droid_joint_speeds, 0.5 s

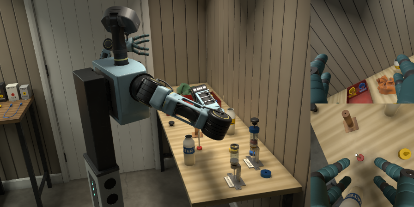R joints 54 53 -71 129 58 -69 121, 411 -79 184, 28 36 -89, 68 -73 -9, 40, tips 18 -28 131, 19 28 131, -19 29 131, -19 -28 131. L joints -15 37 72 133 108 -73 44, 369 389 515, 88 -47 -7, -46 -78 -43, 112, tips 19 66 131, 19 -66 131, -19 -66 131, -19 66 131. Torso joints 781. Base. Camera -435 -1293 902, 41 83 -38, 88 -47 -8

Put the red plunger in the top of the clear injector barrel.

[-0.11, -0.09, -0.13, -0.12, -0.25, 0.23, -0.25, 0.64, 0.000, 0.000, 0.000, 0.000, 0.000, 0.000, 0.000, 0.000, 0.000, 0.000, 0.000, 0.000, 0.00, 0.00, 0.00, 0.00, 0.00, 0.00, 0.00, 0.00, 0.000, 0.000, 0.000, 0.000, 0.000, 0.000, 0.000, 0.000, 0.000, 0.000, 0.000, 0.000, 0.000, 0.000, 0.000, 0.000]
